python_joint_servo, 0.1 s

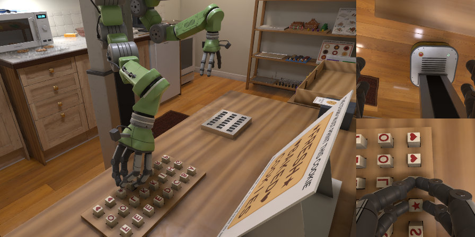R joints 39 -8 70 33 126 97 -57, 412 -594 44, -7 -46 -88, -99 16 0, 0, tips 18 -6 147, 18 6 146, -18 16 147, -18 -16 147. L joints -4 -60 90 84 115 153 -151, 343 181 127, 0 0 -100, 0 -100 0, 126, tips 18 74 147, 18 -74 147, -18 -74 147, -18 74 147. Torso joints 769. Base. Camera 773 -978 486, -42 78 -46, 89 46 -2
right.servo_j([0.676, -0.147, 1.218, 0.577, 2.204, 1.685, -1.002])
right.gripper.move(0.000)
right.move_thumb(0.018, -0.006, 0.147)
right.move_index(0.018, 0.006, 0.146)
right.move_middle(-0.018, 0.016, 0.147)
right.move_ring(-0.018, -0.016, 0.147)
left.servo_j([-0.061, -1.046, 1.577, 1.473, 2.014, 2.675, -2.637])
left.gripper.move(0.126)
left.move_thumb(0.018, 0.074, 0.147)
left.move_index(0.018, -0.074, 0.147)
left.move_middle(-0.018, -0.074, 0.147)
left.move_ring(-0.018, 0.074, 0.147)
torso.move(0.769)
base.move(0.000, 0.000, 0.000)

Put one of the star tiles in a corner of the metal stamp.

right.servo_j([0.676, -0.152, 1.247, 0.579, 2.192, 1.718, -1.028])
right.move_thumb(0.018, -0.002, 0.145)
right.move_index(0.018, 0.002, 0.145)
right.move_middle(-0.018, 0.010, 0.145)
right.move_ring(-0.018, -0.011, 0.145)
